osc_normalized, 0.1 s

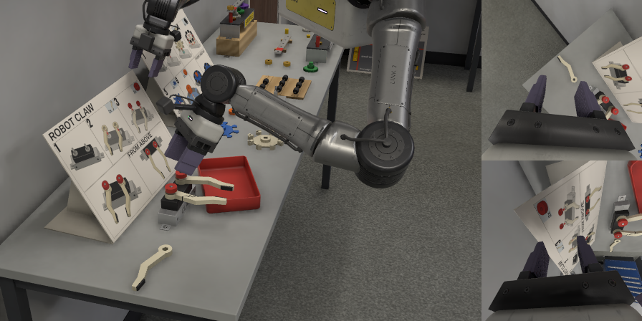R 416 -273 299, 37 -1 -93, -63 74 -26, 50. L 515 213 289, 55 -2 -83, -4 -100 0, 50. Base. Camera 908 1225 898, -40 -77 -49, -89 46 1

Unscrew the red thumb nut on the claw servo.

[0.027, 0.123, -0.054, 0.085, 0.040, -0.248, -0.06, 0.000, 0.000, 0.000, 0.000, 0.000, 0.000, -0.07, 0.000, 0.000, 0.000]
